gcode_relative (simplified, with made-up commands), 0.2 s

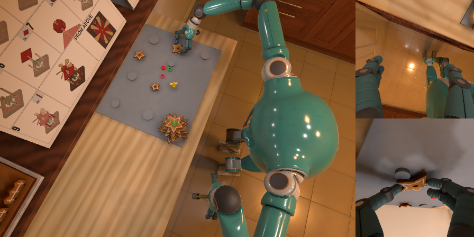R 523 -497 23, 43 34 -83, -56 83 5, 49, tips 0 -35 134, 12 31 132, -12 31 132. L 325 296 229, 1 1 -100, 0 -100 -1, 126, tips 0 75 145, 12 -74 147, -12 -74 147. Base. Camera 468 273 1058, 1 -31 -95, -100 -10 2

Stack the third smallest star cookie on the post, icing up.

T1 G91 G1 X2.0 Y1.6 Z-5.5 A0.0 B0.0 C0.0 S35.3
T1 M100 (thumb) 0.0 2.0 0.0
T1 M100 (index) 0.0 -8.3 -0.2
T1 M100 (middle) 0.0 -8.4 -0.2
